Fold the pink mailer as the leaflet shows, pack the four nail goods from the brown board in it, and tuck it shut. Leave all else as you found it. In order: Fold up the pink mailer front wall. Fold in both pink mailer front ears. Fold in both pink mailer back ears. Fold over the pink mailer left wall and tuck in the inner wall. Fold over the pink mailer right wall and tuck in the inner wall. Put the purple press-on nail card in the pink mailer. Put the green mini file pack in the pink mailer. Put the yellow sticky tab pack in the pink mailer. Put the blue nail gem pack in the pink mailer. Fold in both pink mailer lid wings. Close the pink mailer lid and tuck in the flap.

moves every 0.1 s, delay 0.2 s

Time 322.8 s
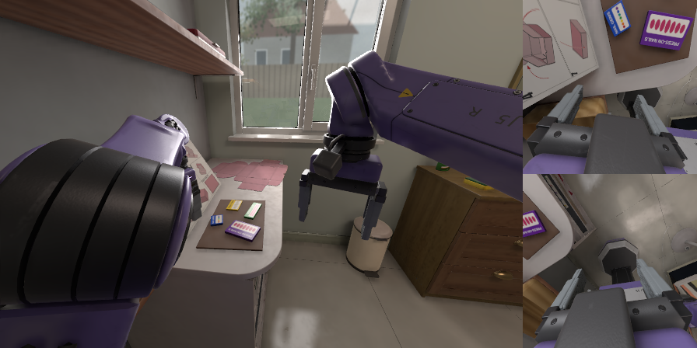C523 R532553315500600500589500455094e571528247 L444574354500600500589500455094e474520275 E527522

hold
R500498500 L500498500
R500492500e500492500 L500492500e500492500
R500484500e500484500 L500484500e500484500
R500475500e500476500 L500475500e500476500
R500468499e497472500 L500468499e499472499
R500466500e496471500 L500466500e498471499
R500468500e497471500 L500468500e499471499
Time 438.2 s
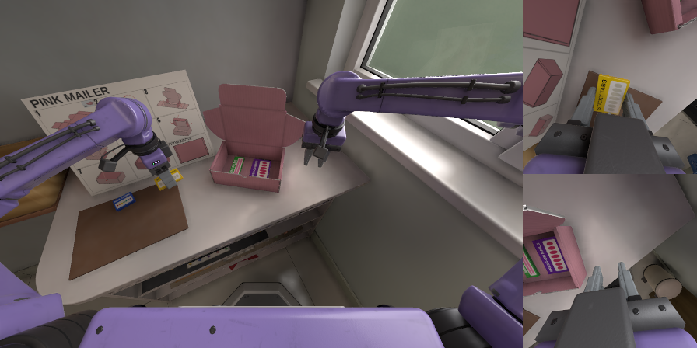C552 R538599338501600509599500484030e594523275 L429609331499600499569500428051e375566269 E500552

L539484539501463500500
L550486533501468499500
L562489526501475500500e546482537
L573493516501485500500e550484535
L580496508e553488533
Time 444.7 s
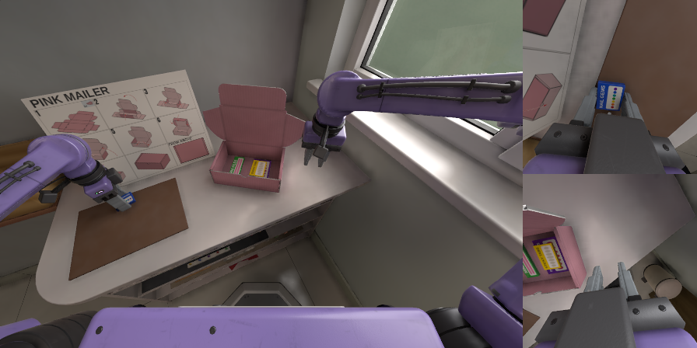C552 R538598338501600509599500484030e594523275 L391624318500600500563500422045e366575238 E500552

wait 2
L508479504500497500500
L517460510500494500500
L535456520500487501500
L551465529500481501500
L563476535500477500500
L568481538500475500500e519481563
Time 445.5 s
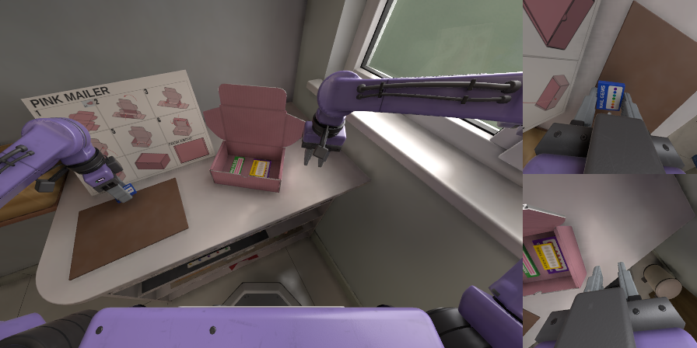C552 R538598338501600509599500484030e594523276 L397614322500600500569500428045e366573243 E500552

L570483539500474500500e525480564
L570484538500474500500e531482564
L571484539501474500500
L571485539501474499500
L573486537501476499500
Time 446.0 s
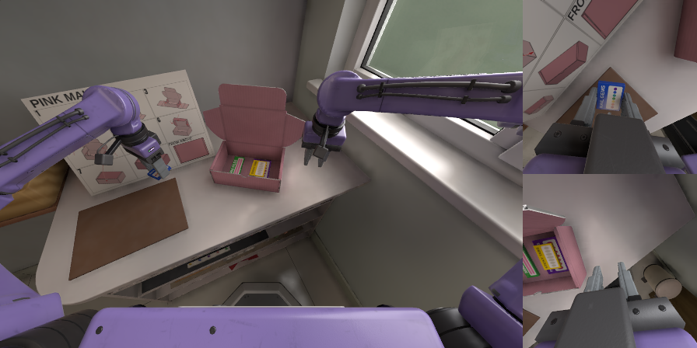C552 R538598338502600509599500484030e594523275 L423606336499600499589500455045e374565267 E500552

L574488533501480499500e551480550
L576492526501486500500e553483545
L578496520e555487540
L580500516e557491536
L577507513e557496532
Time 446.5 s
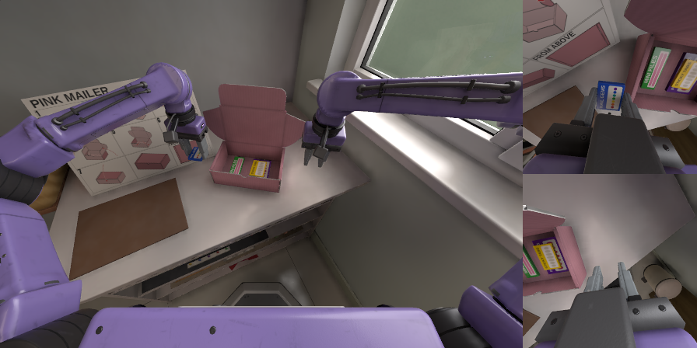C552 R538599338502600509599500484030e594523275 L452602350499600499598501481045e392557288 E500552

L560528509e543508525
L538549506e524522517
L518559503e509528511
L506555502501500499510e501529507
L501538500
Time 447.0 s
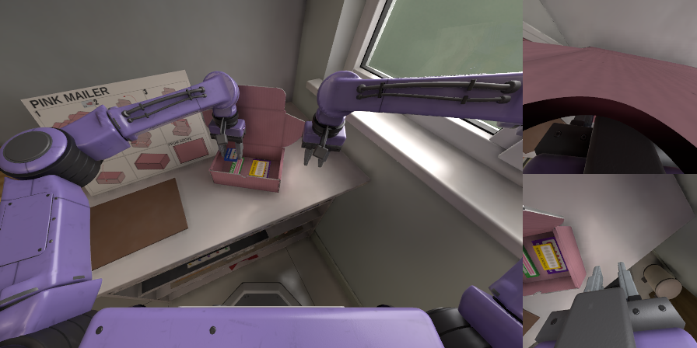C552 R538599338501600509599500484030e594522275 L476610354499600499599501483045e411557301 E500552

L500521500
hold
hold
hold
hold
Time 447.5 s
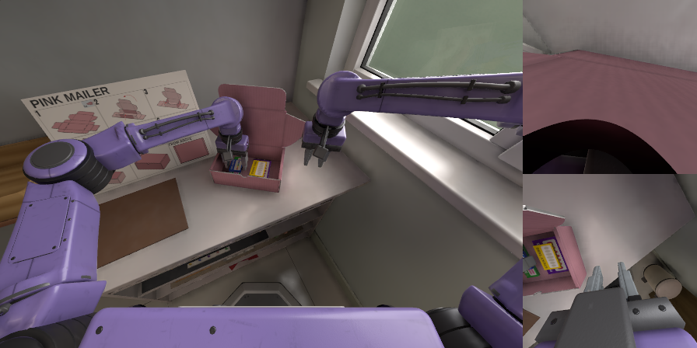C552 R538599338501600509599500484030e594523275 L477622354499600500599501483055e411564302 E500552

hold
R497493503499490500500 L500478500
R494487507498481499500 L499456500500501500500
R491481510498473499500 L495439502500507500500e502473495
R490479511498469499500 L490436503500515500497e500476494
R490478511498468499500 L484444506499525500500e499484495
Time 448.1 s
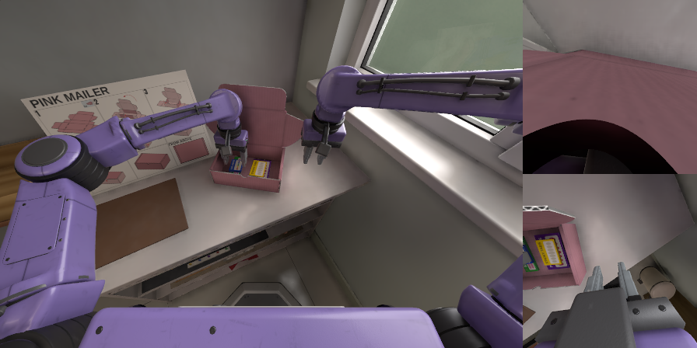C552 R537596339501600507600499495030e594523276 L477615354500600500598500482055e411561302 E500552

R490478512498468499503 L479454508499531500500e497490496
R491479512498468499500 L476462510499535500500e497494497
R491479512498469499500 L475466510500537500497e495498497
R491479512498468499500 L475468510500538500500e497498498
R490478512498468499500 L475469510500538500497e498498498
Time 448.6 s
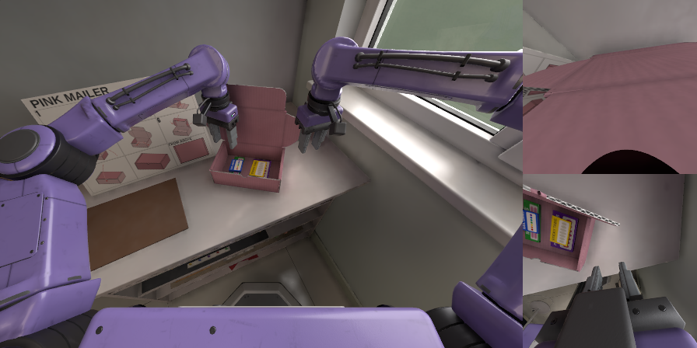C552 R533587344500600505591498541033e592526282 L469593357500600500583500444049e410555300 E500552

R490478512498468499500 L475470510500537500500e499496498
R491479512498469499500 L476470510500537500497e501497499
R492480514498469500500 L477470511500537500500e503495499
R494481517498469501500 L479472513500538500497e507491500
R496484522499468502500 L484475519500538499500e515489502
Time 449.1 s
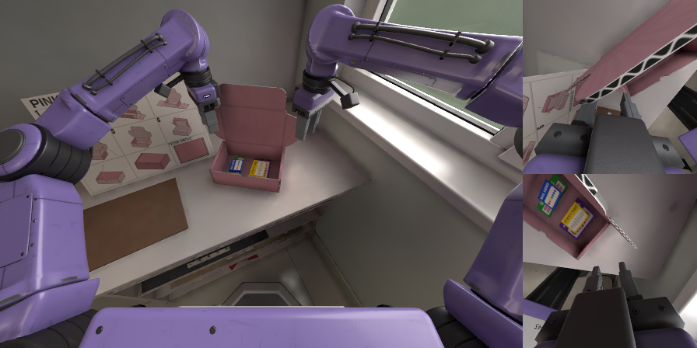C552 R529578349500600501565499576033e587529287 L459581362500600500545499411043e410553299 E500552

R499486526500468503500 L490479525500537497497e525487505
R502490531500468504500 L498484533500537495500e540489509
R504492533501471505500 L503487537500535494500e555492512
R503495525500479504500 L505492528500526496500
R502498515 L504497516
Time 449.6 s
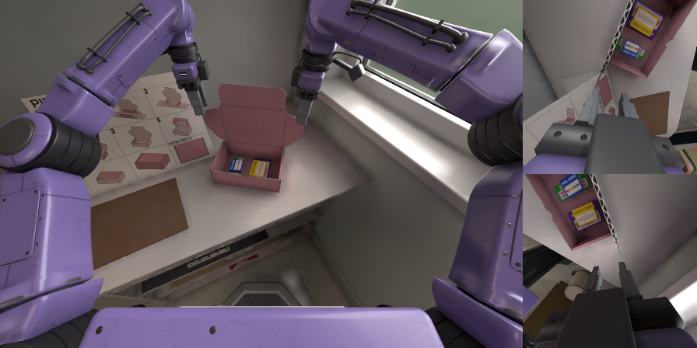C552 R529573359495600499527502596033e581534294 L455573372505600498496498400037e421549302 E500552

R500499505501495501500
L500500501500502500497
L499500500500500500497
R501500500500500500500
R501500501 L501500501
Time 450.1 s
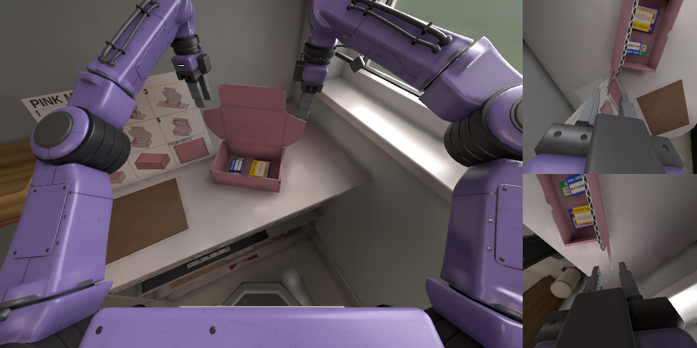C552 R529572363493600500517502599033e579536296 L456572376506600497483498402034e430549303 E500552

hold
hold
hold
hold
hold
hold
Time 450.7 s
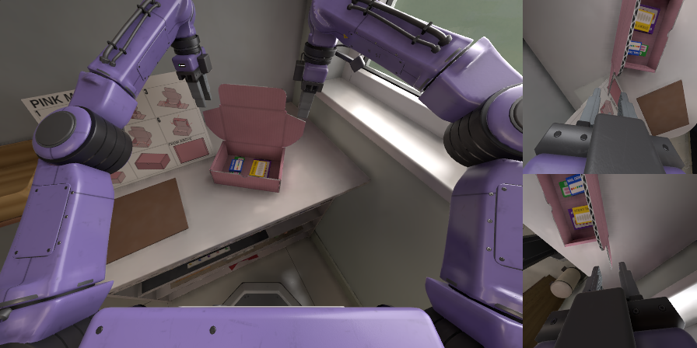C552 R529572363493600499517502599033e579536296 L456572376506600497483498401034e430549303 E500552

hold
R500499500
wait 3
R496518500 L503519498500500499500
R493534500500500500494 L506534497500500499494
R493535500 L505535497
R495523500 L503522499500500500494
R498509499500500501494 L502509499
L501502498500500500494
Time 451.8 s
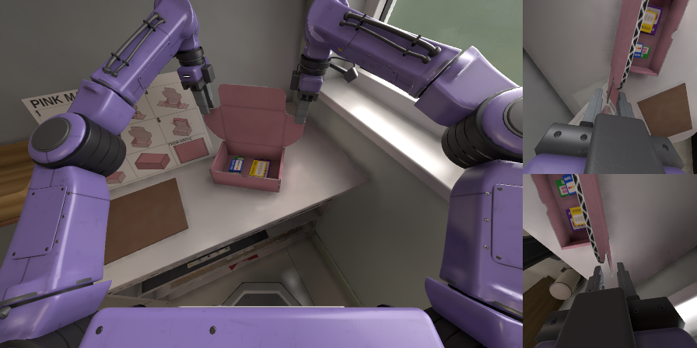C552 R528581363493600499517502599027e580539297 L458581375506600497483498401022e423553303 E500552

R500500499500499500494
L500500500500500500494
R499500501500500500495
R500500500 L500500500500500500497
R501500499500500500497
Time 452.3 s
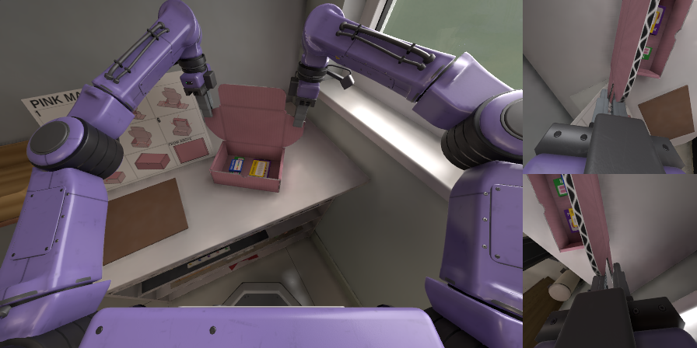C552 R527582363493600499516502599010e580539297 L458582375506600497483498401010e423553303 E500552

Re502503501 L500500500500500500497
R500500500500500500497 L500500500
hold
hold
hold
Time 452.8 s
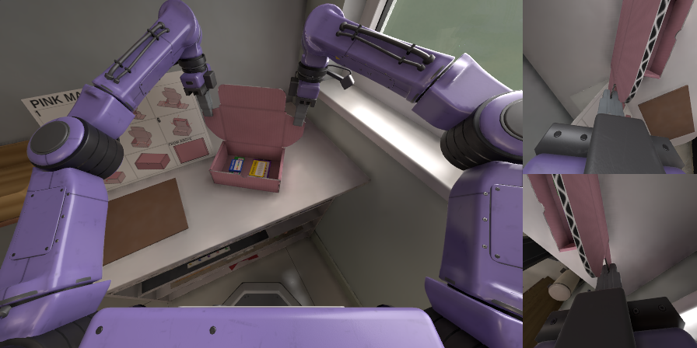C552 R527582363493600499516502599002e581540297 L458582375506600497483498401002e423554304 E500552

L500500500500500500504
R500500500500500500504
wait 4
R499500497500510500500 L500500497500491500500
R498500494500520500500 L499500493500480500500
R496500490500531499500 L500500489500469500500e480496494
R494500488500538499500 L501500487500461501500e478494490
R492499487500543499500 L503500486500457501500e480492490
